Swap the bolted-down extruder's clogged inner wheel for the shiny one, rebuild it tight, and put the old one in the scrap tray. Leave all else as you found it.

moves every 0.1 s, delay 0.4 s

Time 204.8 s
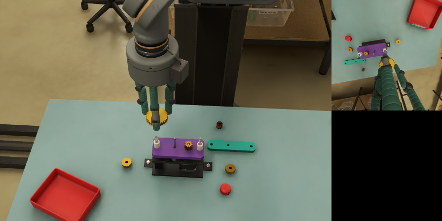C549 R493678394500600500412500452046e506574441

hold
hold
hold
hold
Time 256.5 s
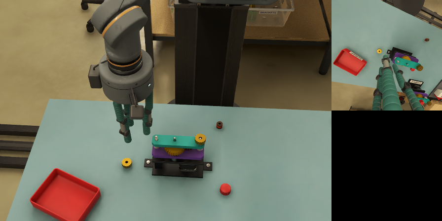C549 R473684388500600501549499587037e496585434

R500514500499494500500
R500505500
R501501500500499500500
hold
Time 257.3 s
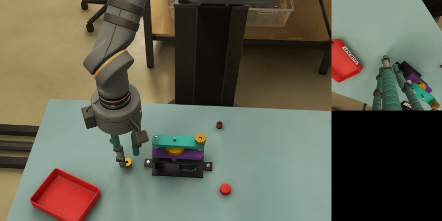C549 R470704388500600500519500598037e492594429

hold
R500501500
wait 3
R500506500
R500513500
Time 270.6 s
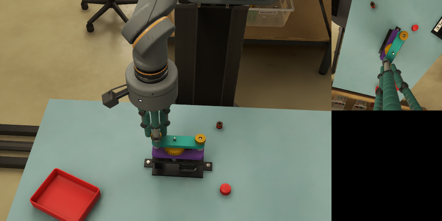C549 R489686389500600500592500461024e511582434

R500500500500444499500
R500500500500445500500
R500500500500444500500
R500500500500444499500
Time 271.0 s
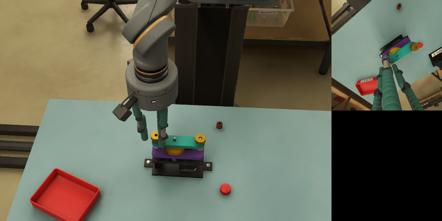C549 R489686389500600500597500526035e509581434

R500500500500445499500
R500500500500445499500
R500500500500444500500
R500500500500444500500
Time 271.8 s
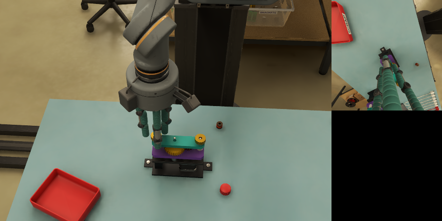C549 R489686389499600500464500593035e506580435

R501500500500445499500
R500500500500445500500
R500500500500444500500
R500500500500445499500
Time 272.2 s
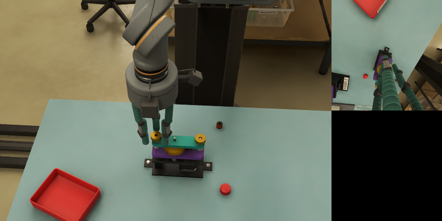C549 R488686389500600500407500536035e503579435

R500500500500445499500
R500500500500445500500
R500500500500448500500
R500500500500468500500
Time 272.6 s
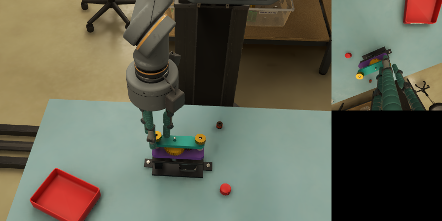C549 R489686389500600500411500455035e502580436

R500500501500488500500
hold
R500500500
R500500500500501500485
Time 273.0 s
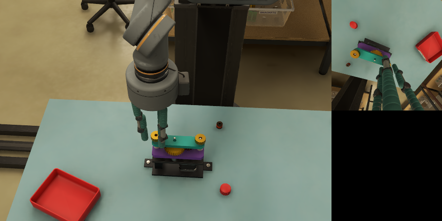C549 R489686389500600500460500408035e500580437

R500500500500502500500
R500500500500507500500
R500500500500525500500
R500500500500543500500
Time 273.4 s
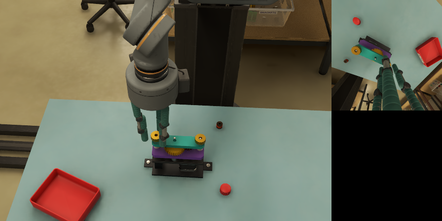C549 R488686389500600500461500408035e500580437

R499500500500551500500
R499500500500552500495
R500500500500552500500
R500500500500552500500
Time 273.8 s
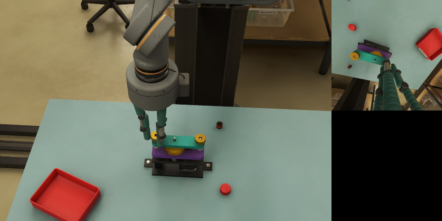C549 R489686389500600500432500427024e501580437

R500500500500552500500
R500500500500553500500
R500500500500552500500
R500500500500552500500
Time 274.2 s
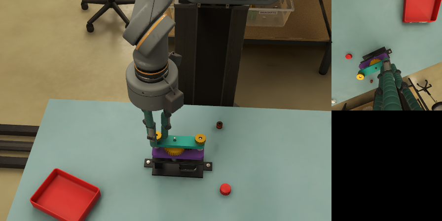C549 R489686389500600500401500487024e502579436

R500500500500552500500
R500500500501553500500
R500500500501552500500
R500500500500552501500
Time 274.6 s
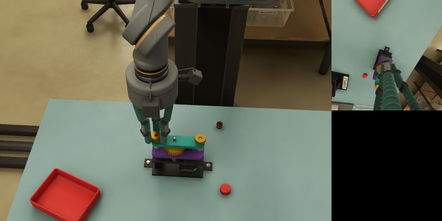C549 R489686389500600500427500568024e504579435

R500500500500553501500
R500500500500552501500
R500500500500552501500
R500500500500553500500
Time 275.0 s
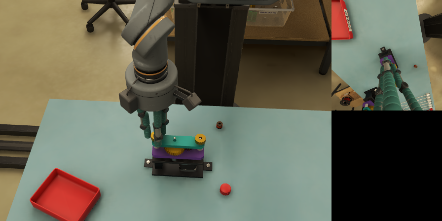C549 R489686389500600500497500600024e506580435

R500500500500553500500e501501499
R500500500501552500500
R500500500501552500500
R500500500500553501500
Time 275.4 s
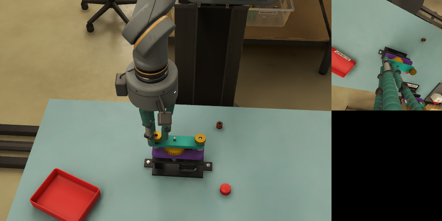C549 R489686389500600500569500573024e508581435

R500500500500552501500
R500500500501548501500
R500500500501530500500
R500499500500511500500
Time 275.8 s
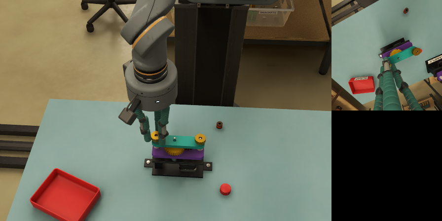C549 R489686389500600500600500502024e509581434

hold
hold
hold
hold
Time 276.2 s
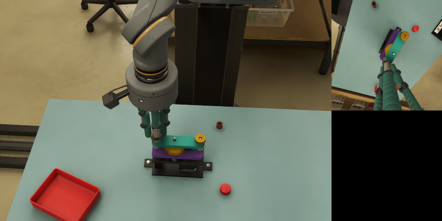C549 R489686389500600500590500457024e511582434

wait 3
R499499500500490500511
R499499500500479500500
R499499500500464500500
R501500500500451500500
R500500500500446499500
R500500500500445499500
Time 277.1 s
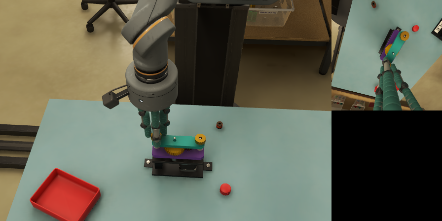C549 R488686389500600500594500466026e510582434

R500500500500445500500
R500500500500444500500
R500500500500445499500
R500500500500444499500
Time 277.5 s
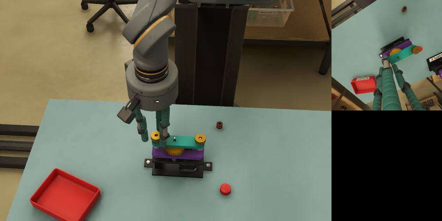C549 R488686389500600500593500536035e508581434

R500500500500444499500
R500500500500445499500
R500500500500445499500
R500500500500444499500
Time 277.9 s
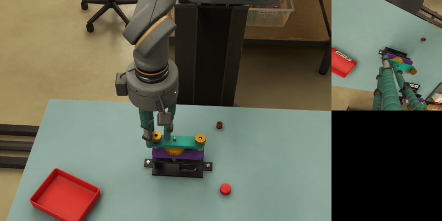C549 R488686389500600500536500593035e507580435

R500500501500444500500
R500500501499444500500
R500500500500445499500
R500500499500445499500
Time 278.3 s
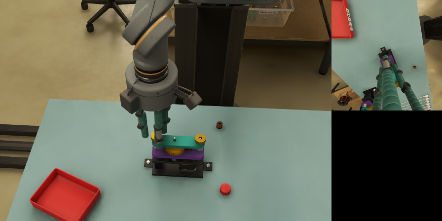C549 R488686389500600500454500589035e505580435

R500500499500445499500
R500500500500445500500
R500500500500444500500
R500500500500444499500
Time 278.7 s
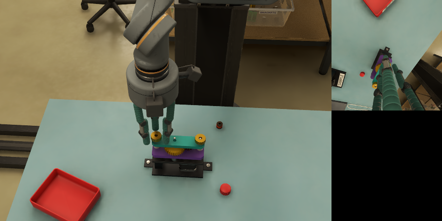C549 R488686389500600500403500526035e503579436

R500500500500444499500
R500500501500449500500
R500500501500468500500
R500500500
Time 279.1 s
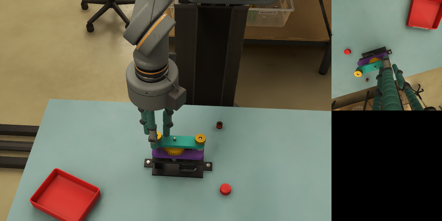C549 R489686389500600500416500445035e501579437

R500500499500498500500
hold
hold
hold
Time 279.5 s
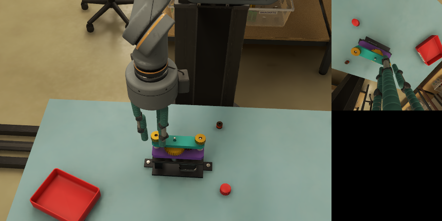C549 R488686389500600500462500408035e500580437

hold
R500501500
hold
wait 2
R500500500500502500485
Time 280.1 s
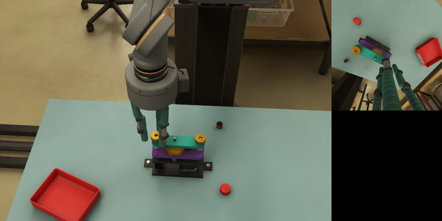C549 R488686389500600500462500407035e500580437

R500500500500507500500
R500500500500525500500
R501500500500543500500
R500500500500551500500
R499500500500552500500
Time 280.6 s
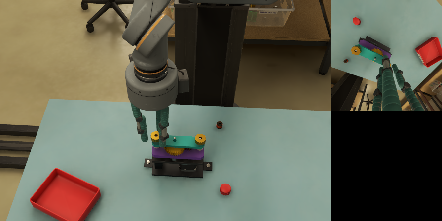C549 R488686389500600500460500408033e500580437

R499500500500552500494
R499500500500553500500
R499500500501553500500
R499500500501553500500
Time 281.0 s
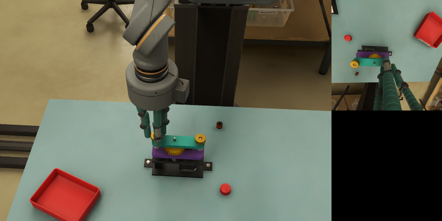C549 R489686389500600499419500441024e501579437

R499500500500553501500
R499500500500551501500
R499500500500552501500
R499500500500552501500
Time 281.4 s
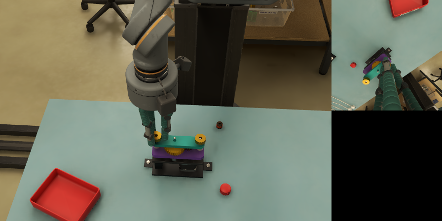C549 R489686389500600500403500526024e503579435

R499500500500552501500
R499500500500552501500
R499500500501552501500
R499500500501553501500
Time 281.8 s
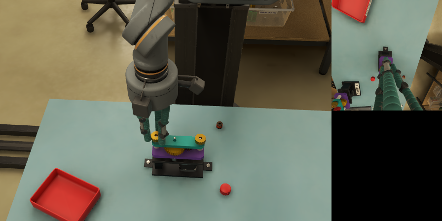C549 R489686389500600500450500586024e505579435

R499500500500553501500
R499500500500552501500
R500500500500551501500
R500500500500552501500
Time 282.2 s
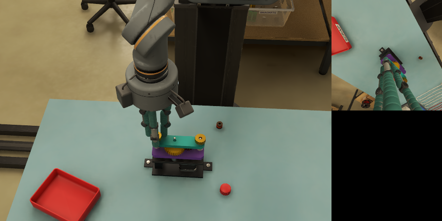C549 R489686389500600500526500597024e507580434

R500500500500553501500
R499500500501553501500
R499500500501553500500
R500500500500548500500
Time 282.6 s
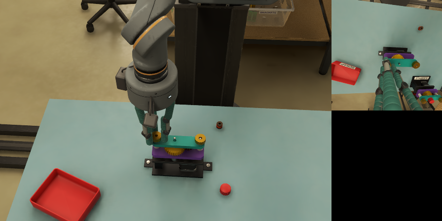C549 R489686389500600500586500550024e509581434

R500500500500530501500
hold
hold
R500500500500500500500
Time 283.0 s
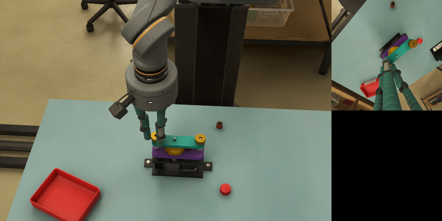C549 R489686389500600500597500474024e511582434

R500500500500499500511
R500500500500492500500
R500500500500482500500
R500500500500466500500
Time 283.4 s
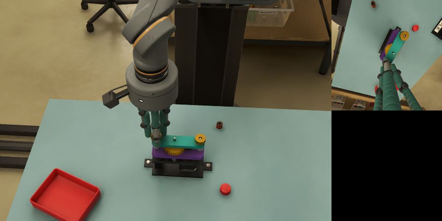C549 R489686389500600500591500458024e511582434

R500500500500452499500e492496500
R500500500500446499500
R499500500500444500500
R500500500500445500500
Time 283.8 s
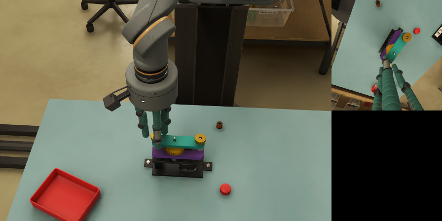C549 R488686389500600500597500476035e511582434

R501500500500444499500
R500500500500444499500
R499500500500445499500
R500500500500445500500
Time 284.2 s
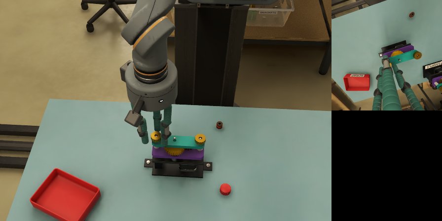C549 R488686389500600500584500554035e508581434

R500500500500445500500
R500500500500445499500
R500500500500445499500
R500500500500445499500
